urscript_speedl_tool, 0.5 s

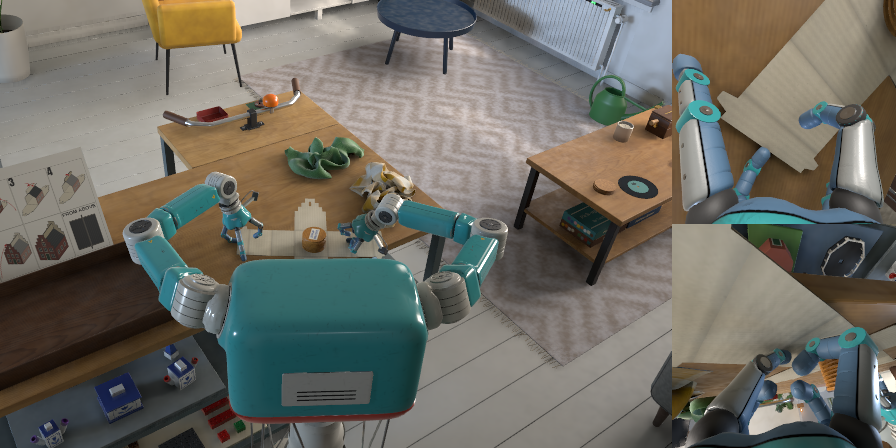R 124 1337 1536, -47 83 30, -87 -49 -2, 4, tips 0 2 122, 20 0 91, 0 19 91, -20 0 91. L -187 1335 1513, 32 95 2, 95 -32 4, 47, tips 0 29 111, 95 0 110, 0 -32 113, -94 0 110. Base. Camera 1348, 4 64 77, 100 -6 0

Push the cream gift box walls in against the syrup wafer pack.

speedl(in_tool([0.001, 0.000, 0.001, 0.00, 0.00, 0.00]), a=5) # right
rq_move(224) # right
set_thumb([0.000, -0.005, 0.003]) # right
set_index([0.000, 0.000, 0.000]) # right
set_middle([0.000, 0.000, 0.000]) # right
set_ring([0.000, 0.000, 0.000]) # right
speedl(in_tool([0.002, 0.019, -0.041, -0.18, -0.01, -0.01]), a=5) # left
rq_move(193) # left
set_thumb([0.000, 0.000, 0.000]) # left
set_index([0.000, 0.000, 0.000]) # left
set_middle([0.000, 0.004, -0.003]) # left
set_ring([0.000, 0.000, 0.000]) # left
set_base([0.000, 0.000, 0.000])
